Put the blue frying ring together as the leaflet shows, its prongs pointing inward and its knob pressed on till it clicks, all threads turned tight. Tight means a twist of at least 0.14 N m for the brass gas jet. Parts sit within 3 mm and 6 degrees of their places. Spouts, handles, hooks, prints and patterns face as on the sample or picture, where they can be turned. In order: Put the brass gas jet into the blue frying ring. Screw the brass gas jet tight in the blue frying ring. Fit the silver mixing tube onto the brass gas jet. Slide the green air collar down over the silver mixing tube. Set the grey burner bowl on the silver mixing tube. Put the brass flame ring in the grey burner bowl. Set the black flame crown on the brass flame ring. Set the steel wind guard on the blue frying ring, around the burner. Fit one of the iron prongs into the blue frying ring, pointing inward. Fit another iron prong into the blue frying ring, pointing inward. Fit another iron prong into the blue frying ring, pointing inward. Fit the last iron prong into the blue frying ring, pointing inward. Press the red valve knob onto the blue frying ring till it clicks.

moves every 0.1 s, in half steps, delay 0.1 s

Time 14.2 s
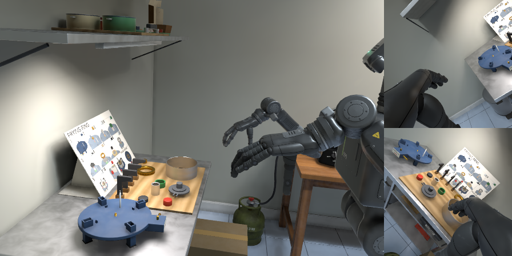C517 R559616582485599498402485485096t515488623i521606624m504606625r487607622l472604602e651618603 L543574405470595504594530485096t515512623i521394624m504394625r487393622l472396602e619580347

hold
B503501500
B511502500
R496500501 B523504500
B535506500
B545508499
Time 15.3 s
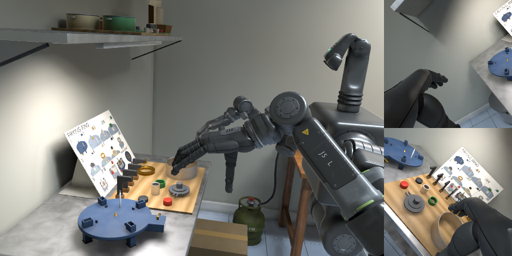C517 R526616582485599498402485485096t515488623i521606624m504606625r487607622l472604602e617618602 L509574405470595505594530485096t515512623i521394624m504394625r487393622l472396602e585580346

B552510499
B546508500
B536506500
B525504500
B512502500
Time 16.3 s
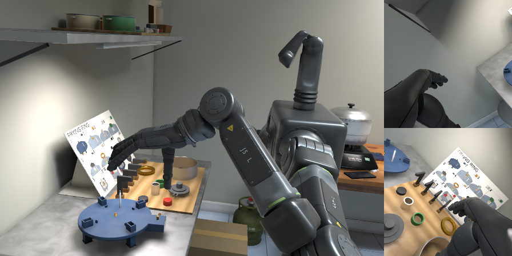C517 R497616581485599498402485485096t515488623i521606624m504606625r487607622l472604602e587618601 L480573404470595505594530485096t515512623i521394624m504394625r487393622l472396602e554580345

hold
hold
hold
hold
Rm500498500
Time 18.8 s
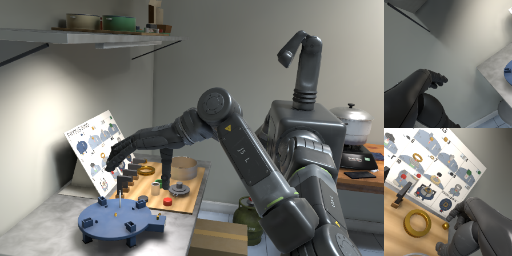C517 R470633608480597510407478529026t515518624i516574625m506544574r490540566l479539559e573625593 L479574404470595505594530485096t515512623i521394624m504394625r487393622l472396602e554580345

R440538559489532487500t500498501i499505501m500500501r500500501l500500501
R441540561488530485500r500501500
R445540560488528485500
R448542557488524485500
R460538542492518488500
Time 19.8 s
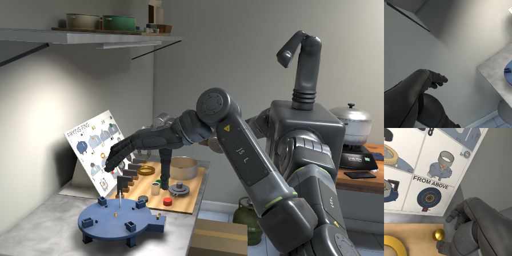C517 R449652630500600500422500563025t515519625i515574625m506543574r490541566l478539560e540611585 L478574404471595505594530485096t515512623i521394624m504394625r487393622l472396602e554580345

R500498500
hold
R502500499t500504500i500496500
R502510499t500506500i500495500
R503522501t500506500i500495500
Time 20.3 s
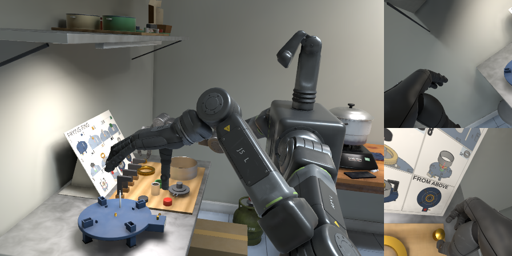C517 R449652630500600500422500563022t515521625i515572626m506543574r490541566l478539560e540611585 L478574404471595505594530485096t515512623i521394624m504394625r487393622l472396602e554580345

R503526501t500505500i500495500
R504524499t500505500i500495500
R502514499t500505500i500494500
Rt500499500i500494500
Ri500497500
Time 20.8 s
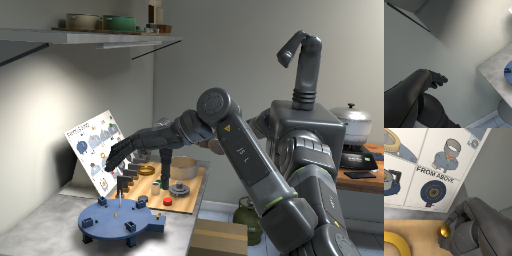C517 R449658630500600500422500563011t515528625i515565626m506543574r490541566l478539560e540612584 L479574404471595505594530485096t515512623i521394624m504394625r487393622l472396602e554580345

Rt500508498i501493498m500500499r500500499l500500499
Rt501516496i502489496m500500497r500500497l501500497
Rt501521494i502485494
Rt502519494m500500497r500500497l501501497
Rt502518495i502484495m500500497r500500497l501501497
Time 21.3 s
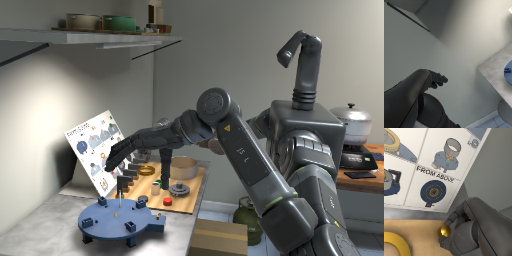C517 R449658630500600500422500563009t515529624i515563625m506544572r490540563l479539557e540612584 L479574404471595505594530485096t515512623i521394624m504394625r487393622l472396602e554580345

Rm500500497r500500497
Rm500500497r500500497l500500498
hold
Rt502517495i503483494m500500497r500501497l500500498
R502496499
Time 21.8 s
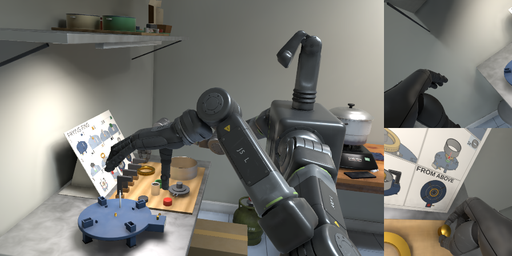C517 R449658630500600500422500563009t515530624i515564625m506544568r490540559l479540554e540612584 L479574404471595505594530485096t515512623i521394624m504394625r487393622l472396602e554580345

Rm500500497r500501498l500501498
hold
R503498501m500501498r499501499
hold
Rm500501499r500501499l500501499
R502486499
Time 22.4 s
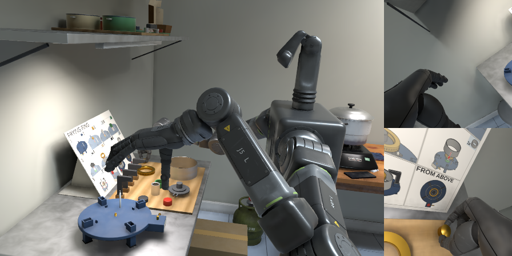C517 R449658630500600500422500563009t515530624i515564625m506545563r490542557l478541551e541613584 L479574404471595505594530485096t515512623i521394624m504394625r487393622l472396602e554580345

R502470499
R501446497501498502500
R501422496500496500500
R501410478500490500500
R500414451500484500500
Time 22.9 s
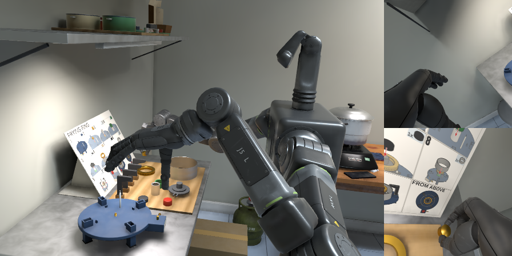C517 R449645629500600500421500561010t515530624i515564625m506545563r490542556l478542551e541611586 L479574404471595505594530485096t515512623i521394624m504394625r487393622l472396602e554580345

R501428425500478500500
R500444411500476500500
R500458398499474498500
R499470396499472498500
R498478393500470500500
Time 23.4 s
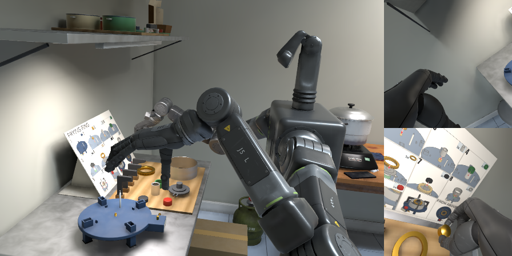C517 R449629607500600501410500543010t515530624i515564625m506545563r490542556l478542551e541612585 L479574404471595505594530485096t515512623i521394624m504394625r487393622l472396602e554580345

R498484394500468500500
R497486391497466499500
R498488394497468499500
R498486394500468500500
R498486394500466500500
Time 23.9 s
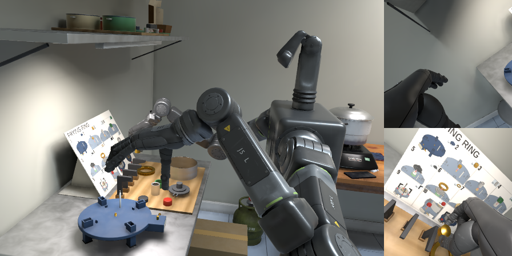C517 R448625578500600501401500515010t515530624i515564625m506545563r490542556l478542551e539617579 L479574404471595505594530485096t515512623i521394624m504394625r487393622l472396602e554580345

R498486394500464500500
R498486394497464499500
R498486394497466499500
R498486394500466500500
R500486394500464500500
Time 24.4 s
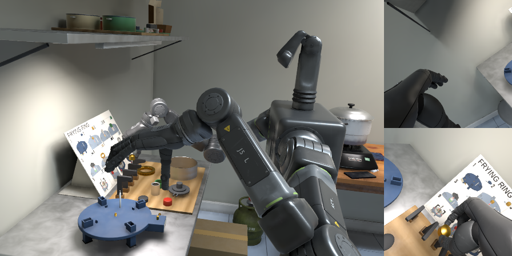C517 R448622549500600501402500482010t515530624i515564625m506545563r490542556l478542551e534617571 L478574404471595505594530485096t515512623i521394624m504394625r487393622l472396602e554580345

R499486396498466501500
R498486394498466501500
R498486394500468500500e472480468
R499486396500468500500e470464487
R499492396498470501500e471456496
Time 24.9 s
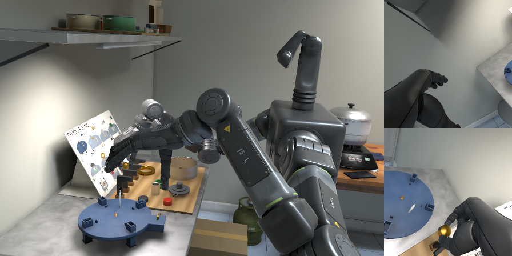C517 R447619520500600501412501453010t515530624i515564625m506545563r490542556l478542551e526614560 L478574404471595505594530485096t515512623i521394624m504394625r487393622l472396602e554580345

R500504398498470501500e474466482
R500516398498472501500e477484459
R500536404498474501500t503517495
R500556417498476501500
R500570441498478501500
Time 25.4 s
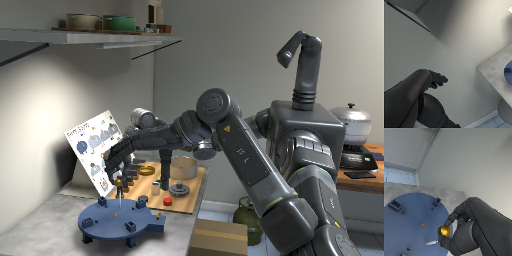C517 R446624492500600501428500431010t516529624i515564625m506545563r490542556l478542551e520608553 L478574404471595505594530485096t515512623i521394624m504394625r487393622l472396602e554580345

R500578464498482501500
R501568485500488500500
R502550495500492500500
R502526499
R503510501
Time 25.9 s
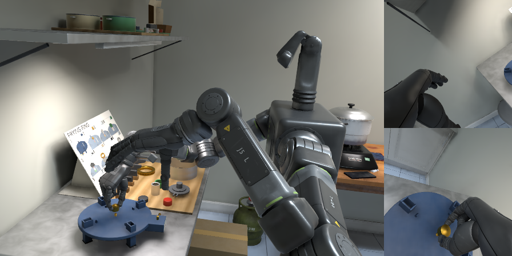C517 R446642485500600501437501422010t516529624i515563625m506545563r490542556l478542551e521613546 L478574404471595505594530485096t515512623i521394624m504394625r487393622l472396602e554579345

hold
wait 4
R503496503
hold
hold
hold
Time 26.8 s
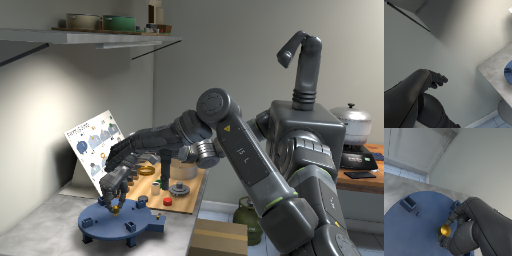C517 R446642485500600501437500422010t516529624i515563625m506545563r490542556l478542551e522614546 L478574404471595505594530485096t515512623i521394624m504394625r487393622l472396602e554579345

R501498502
R501500504
R501502504498500501500
R501504504
R501504504
R501504502
R501506502
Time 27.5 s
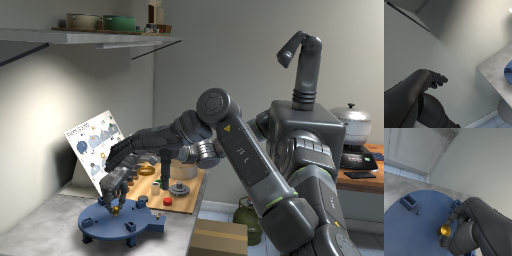C517 R446643485500600500437500422010t516529624i515563625m506545563r490542556l478542551e522615547 L478574404471595505594530485096t515512623i521394624m504394625r487393622l472396602e554579345

R503506501
R503506501
R503506501
R503504501t500517495
R501500502
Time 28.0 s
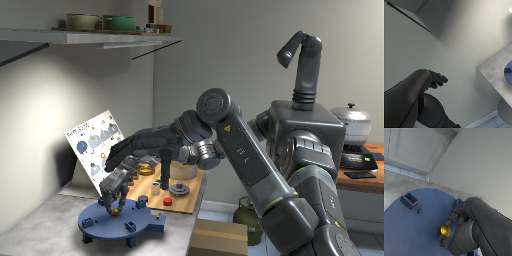C517 R446646485500600500437500422010t516529624i516563625m506545563r490542556l478542551e523615546 L478574404471595505594530485096t515512623i521394624m504394625r487393622l472396602e554579345

hold
R501500502
R501498502
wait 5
Rt501512496i502488496m500500501r500500501l500500501
Rt500498500i500502500m500500502r500499502
Rt499495500i501505500m500500503l500499502
Rt494497500i505503500r500499502
Rt489501500i511499500m500500502r500500502l501499502
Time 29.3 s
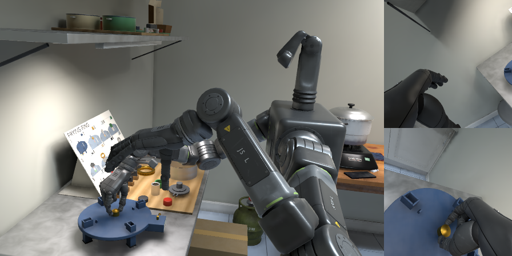C517 R446646485500600500437500422013t516527624i516566625m506545565r490542558l478541552e523615546 L479574404471595505594530485096t515512623i521394624m504394625r487393622l472396602e554579345

Rt486505500i513495500m500500502r500500502
Rt490507500i510493500r500500502
Rt498509500i502491499m500500502l500500501
Rt508514499i495487497
Rt512517497i491484494r500500501l500500501
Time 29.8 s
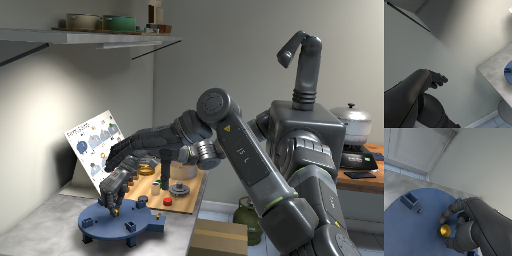C517 R446646485500600500437500422005t501532624i531560625m506545568r490541561l478540554e523615546 L478574404471595505594530485096t515512623i521394624m504394625r487393622l472396602e554579345

Rt515511498i493487495
Rt515511498
Rt515512497i494487494
Rt514514496i493486494m500500501
Rt514515495i493486493
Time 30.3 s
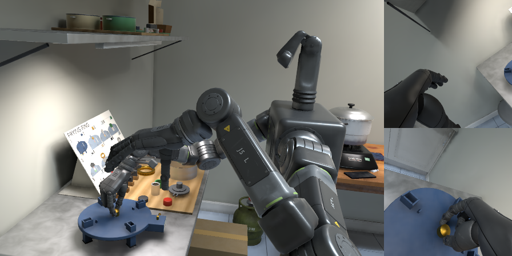C517 R446646486500600500437500422004t506532625i527559625m506545569r490541561l478540555e523615546 L478574404471595505594530485096t515512623i521394624m504394625r487393622l472396602e554579345

Rt513517494i494485493
Rt512518493r500500501
Rt511520493i498483494l500500501
Ri499482494
Rt504500500i497501500
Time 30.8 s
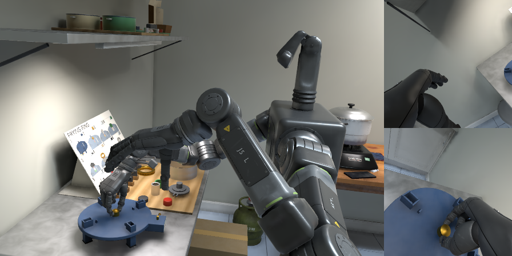C517 R446646485500600500437500422009t514529625i518563625m506545570r490541562l478540555e523615546 L478574404471595505594530485096t515512623i521394624m504394625r487393622l472396602e554579345

Rt502497500i498504500
Rt501496500i499505500
Rt497497500i502503500
Rt491500500i509500500
Rt486504500i514496500
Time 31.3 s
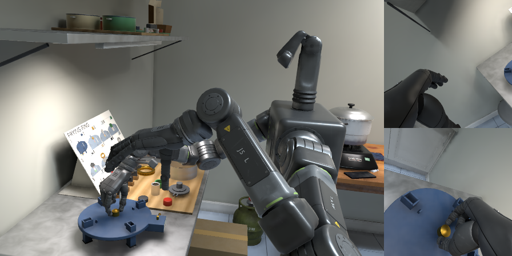C517 R446646485500600500437500422016t517525625i515568625m506545570r490541562l478540556e523615546 L479574404471595505594530485096t515512623i521394624m504394625r487393622l472396602e554579345

Rt485507499i513493499
Rt493509499i506492499
Rt504512499i498489498
Rt512516498i492484496
Rt513516497i492484494
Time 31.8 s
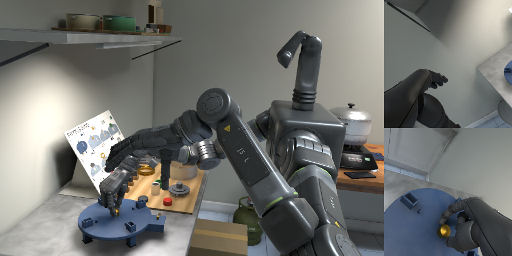C517 R446646485500600500437500422002t501534624i530558625m506545570r490541562l478540556e523615546 L479574404471595505594530485096t515512623i521394624m504394625r487393622l472396602e554579345

Rt515511498i493487495
hold
Rt515512497i493487494
Rt515515495
Ri494485493
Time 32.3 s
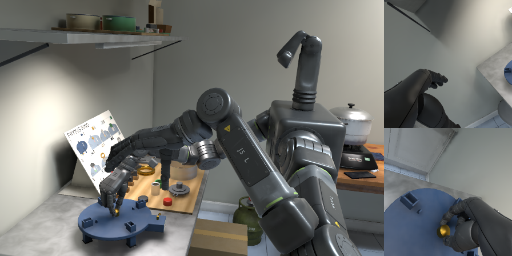C517 R446645485500600500437500422005t506532625i526559626m506545570r490541562l478540556e523615546 L478574404471595505594530485096t515512623i521394624m504394625r487393622l472396602e554579345

Rt513518494i495484493
Rt512519493i496483493
Ri498482493
hold
Rt502498500i498503500
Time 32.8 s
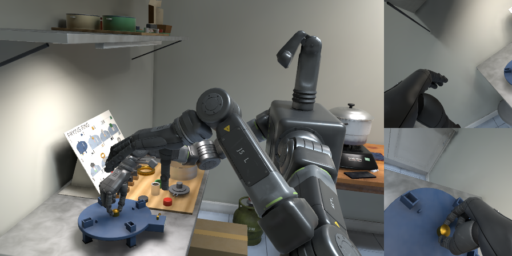C517 R446646486500600500437500422010t516529625i517563625m506545570r490541562l478540556e523615546 L478574404471595505594530485096t515512623i521394624m504394625r487393622l472396602e554579345

Rt500496500i498505500
Rt499496500i500505500
Rt493498500i506502500
Rt487502500i512498500
Rt484506500i514494500
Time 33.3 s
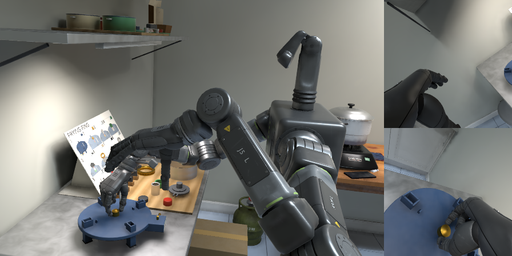C517 R446646485500600500437500422016t515525625i517568625m506545570r490541562l478540556e523615546 L479574404471595505594530485096t515512623i521394624m504394625r487393622l472396602e554579345

Rt489508499i509492499
Rt499511499i501490498
Rt509515498i494486496
Rt514517497i492484494
Rt515511499i493487496
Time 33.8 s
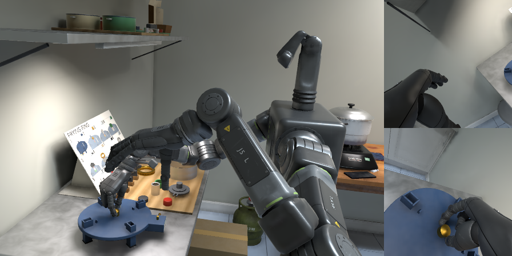C517 R446646485500600500437500422002t502535624i529558624m506545570r490541562l478540556e523615546 L478574404471595505594530485096t515512623i521394624m504394625r487393622l472396602e554579345

Rt515511498
Rt515512497i493487494
Rt514514495
Rt514516495i494485493
Rt514517494i495484493
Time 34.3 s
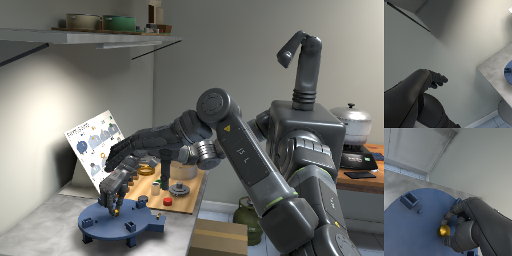C517 R446646485500600500437500422006t507531625i525560625m506545570r490541562l478540556e523615546 L478574404471595505594530485096t515512623i521394624m504394625r487393622l472396602e554579345

Rt513518493i495484493
Rt512520493
hold
Rt503500500i498501500
Rt501496499i498504500
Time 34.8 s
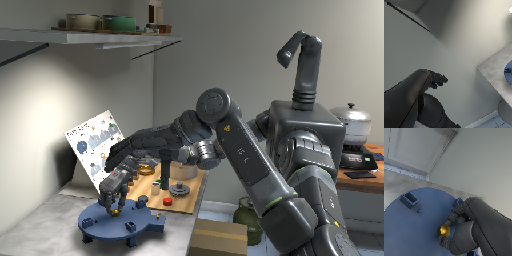C517 R446646486500600500437500422010t516529625i516563625m506545570r490541562l478540556e523615546 L478574404471595505594530485096t515512623i521394624m504394625r487393622l472396602e554579345

Ri499505500
R503498501t496498500i503503500
Rt489501500i510500500
Rt485505500i514495500
Rt487507500i513493500
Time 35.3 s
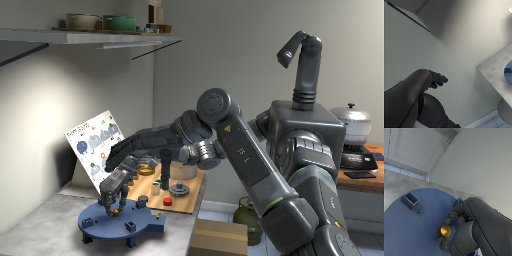C517 R446646485500600500437500422016t512525624i519568625m506545570r490541562l478540556e523615546 L479574404471595505594530485096t515512623i521394624m504394625r487393622l472396602e554579345

Rt495509500i504491499
Rt505513499i496487497
Rt512516498i491484495
Rt516511499
Rt515511498
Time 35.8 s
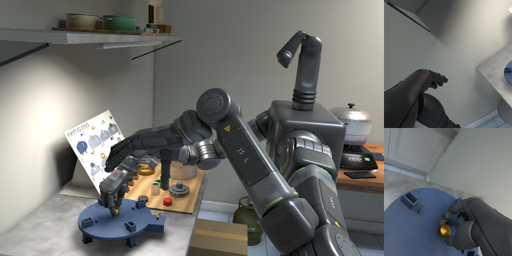C517 R446646485500600500437500422001t502535624i528558625m506545570r490541562l478540556e523615546 L479574404471595505594530485096t515512623i521394624m504394625r487393622l472396602e554579345

Rt515512497i495487494
Rt513514496i494486494
Rt513515495i493485493
Rt513516494
Rt513518493i496483493
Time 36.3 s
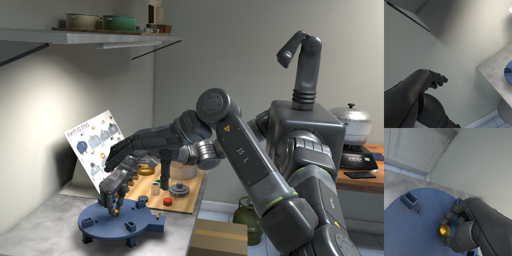C517 R446646485500600500437500422007t508531625i523561626m506545570r490541562l478540556e523615546 L478574404471595505594530485096t515512623i521394624m504394625r487393622l472396602e554579345

Ri497483493
Rt510520493
Rt503500500i498501500
Rt501498500i500503500
Rt500496500i499505500
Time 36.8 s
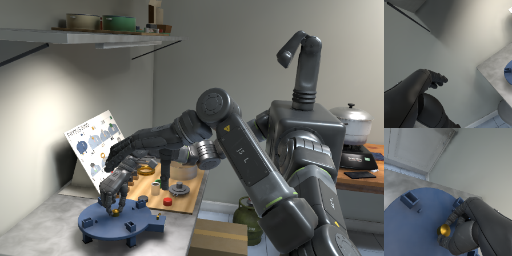C517 R446646486500600500437500422010t518529625i515564625m506545570r490541562l478540556e523615546 L478574404471595505594530485096t515512623i521394624m504394625r487393622l472396602e554579345

Rt497497499i501503499
Rt491499500i507501500
Rt486503500i513497500
Rt485507500i514494500
Rt492508500i508492500
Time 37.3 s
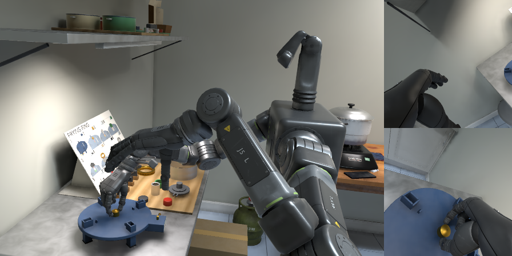C517 R446646485500600500437500422015t509526625i523567625m506545570r490541562l478540556e523615546 L478574404471595505594530485096t515512623i521394624m504394625r487393622l472396602e554579345

Rt502511499i500489498
Rt511515498i493485496
Rt513517497i491484494
Rt515511498i493487495
Ri494487495
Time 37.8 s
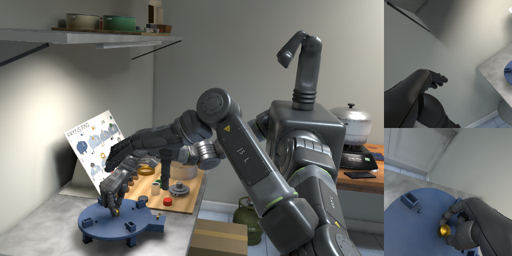C517 R446646485500600500437500422002t503535625i528558625m506545570r490541562l478540556e523615546 L479574404471595505594530485096t515512623i521394624m504394625r487393622l472396602e554579345

Rt515513496i494487494
hold
Rt514516494i494485493
Rt513517494i494484493
Rt512518493
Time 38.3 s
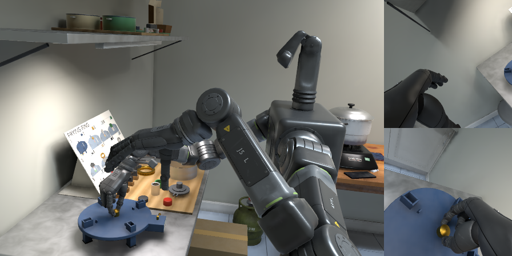C517 R446646486500600500437500422007t509531625i524561625m506545570r490541562l478540556e523615546 L478574404471595505594530485096t515512623i521394624m504394625r487393622l472396602e554579345

Rt511520493i497483493
hold
Rt503499500i498502500
Rt501496500i498505500
Rt500496500
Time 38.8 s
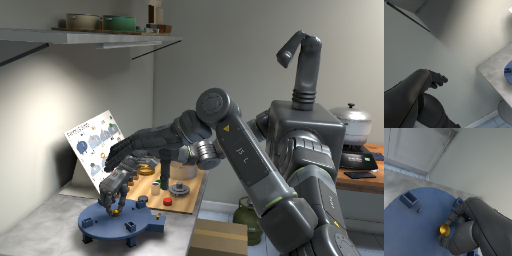C517 R446646486500600500437500422010t517529625i516564625m506545570r490541562l478540556e523615546 L478574404471595505594530485096t515512623i521394624m504394625r487393622l472396602e554579345

Rt494498500i504502500
Rt488501500i511499500
Rt485505500i515495500
Rt488508500i511493500
Rt497510499i503491499
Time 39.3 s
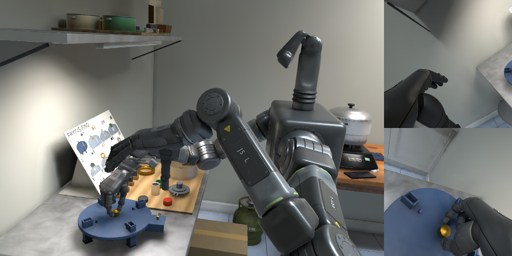C517 R446646485500600500437500422013t506527625i526566625m506545570r490541562l478540556e523615546 L479574404471595505594530485096t515512623i521394624m504394625r487393622l472396602e554579345

Rt507514498i495486496
Rt513517497i492483494
Rt515511498i493487495
R503498501i493487495
Rt515511497i493487494
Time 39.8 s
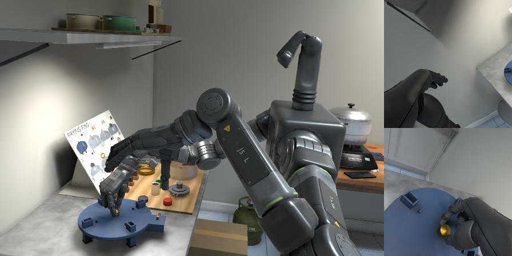C517 R446646486500600500437500422001t503535624i529558625m506545570r490541562l478540556e523615546 L478574404471595505594530485096t515512623i521394624m504394625r487393622l472396602e554579345

Rt515513496i493486494
Rt515515495i493486493
Ri494485493
Rt513518494i495483493
Rt511519493
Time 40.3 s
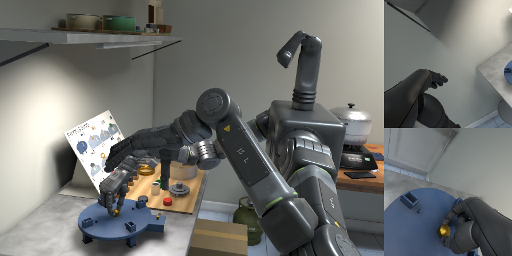C517 R446646485500600500437500422008t510530625i521562625m506545570r490541562l478540556e523615546 L478574404471595505594530485096t515512623i521394624m504394625r487393622l472396602e554579345

Ri499482494
Rt503500499i498501500
Rt502497500i499504500
Rt501496500i499504500
Rt497497500i502503500
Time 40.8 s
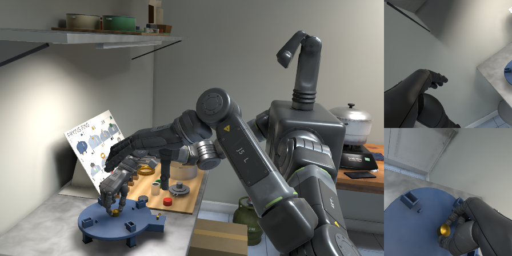C517 R446646486500600500437500422012t517528625i515565625m506545570r490541562l478540556e523616546 L478574404471595505594530485096t515512623i521394624m504394625r487393622l472396602e554579345

Rt490499500i508500500
Rt485504500i513496500
Rt486507500i514493500
Rt494509499i507492499
Rt504512499i498488497
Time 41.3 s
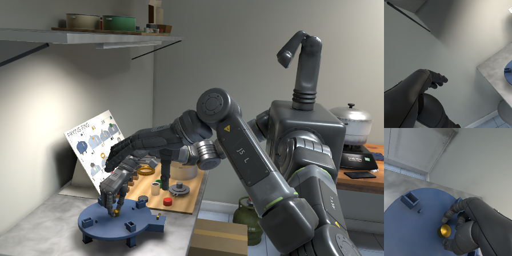C517 R446646485500600500437500422011t502528625i528564626m506545570r490541562l478540556e523616546 L478574404471595505594530485096t515512623i521394624m504394625r487393622l472396602e554579345

Rt512516498i492484495
Rt513516497i492484494
Rt515511498i493488495
hold
Rt515512497i493487494
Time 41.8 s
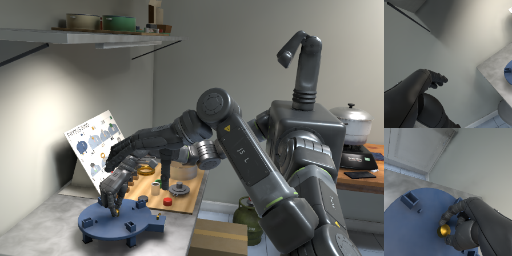C517 R446646486500600500437500422002t503535625i528557625m506545570r490541562l478540556e523616546 L479574404471595505594530485096t515512623i521394624m504394625r487393622l472396602e554579345

Rt514514495i493486493
Rt514516494i493485493
hold
Rt511519494i496483494
Rt510520493
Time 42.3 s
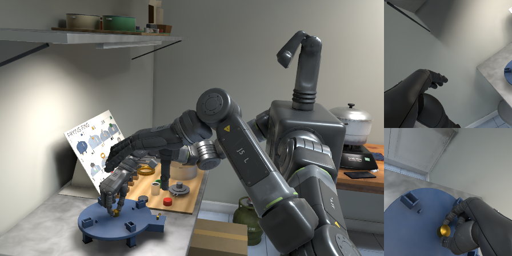C517 R446646485500600500437500422009t512529625i520562625m506545570r490541562l478540556e523615546 L478574404471595505594530485096t515512623i521394624m504394625r487393622l472396602e554579345

hold
Rt502498499i499502500
Rt500495500i499505500
Rt498496500i500504500
R503498501t493498500i506502500
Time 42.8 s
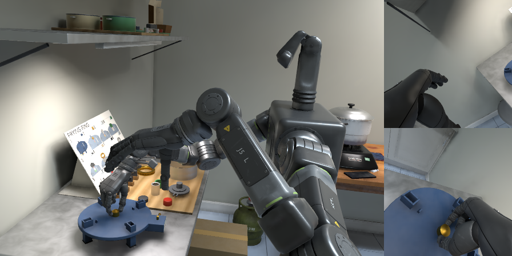C517 R446646486500600500437500422013t518527624i515566626m506545570r490541562l478540556e523616546 L478574404471595505594530485096t515512623i521394624m504394625r487393622l472396602e554579345

Rt486502500i512498500
Rt485506500i515494500
Rt490508499i510492499
Rt500511499i501490498
Rt509515498i494486496
